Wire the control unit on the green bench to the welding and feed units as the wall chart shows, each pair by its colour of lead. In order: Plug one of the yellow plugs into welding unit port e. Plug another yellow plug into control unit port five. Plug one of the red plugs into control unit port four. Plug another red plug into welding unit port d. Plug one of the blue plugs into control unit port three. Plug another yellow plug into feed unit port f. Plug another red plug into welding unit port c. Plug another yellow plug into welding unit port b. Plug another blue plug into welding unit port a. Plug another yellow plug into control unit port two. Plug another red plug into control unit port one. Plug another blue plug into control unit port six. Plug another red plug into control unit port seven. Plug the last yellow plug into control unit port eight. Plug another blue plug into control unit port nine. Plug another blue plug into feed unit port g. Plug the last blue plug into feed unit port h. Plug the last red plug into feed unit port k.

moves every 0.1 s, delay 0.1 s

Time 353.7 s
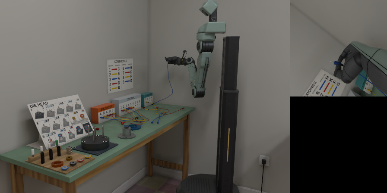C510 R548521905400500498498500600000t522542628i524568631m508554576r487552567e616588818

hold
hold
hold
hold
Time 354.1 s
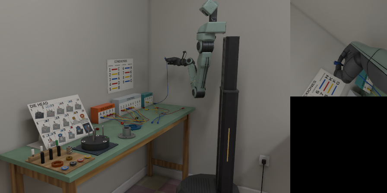C510 R548521905400500498498500600000t522542628i524568631m508554576r487552567e616588818

R492514489
R485528480
R482533476
R481532476499501499500
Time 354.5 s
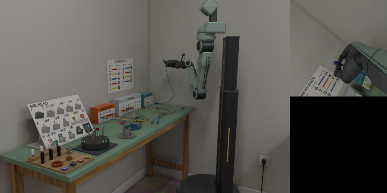C510 R542531898400500498498500600000t522542628i524568631m508554576r487552567e616591805

R481532477498502497500
R480532478496502495500
R479531480494503492500
R478530480493504490500
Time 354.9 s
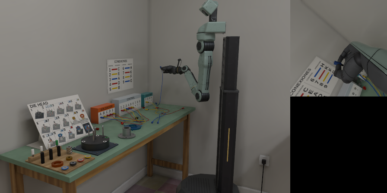C510 R533545889400507501502506600000t522542628i524568631m508554576r487552567e619592792

R477530479492505489500
R477530479491505488500
R477530480491505488500
R478530481492506489500
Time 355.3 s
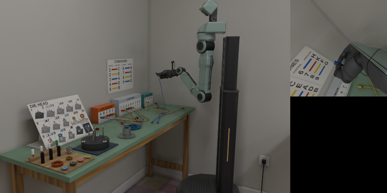C510 R523559880403525507512517598000t522542628i524568631m508554576r487552567e621592789

R478530481492506489500
R477530481492505488500
R477530482493504487500
R478532484493504486500
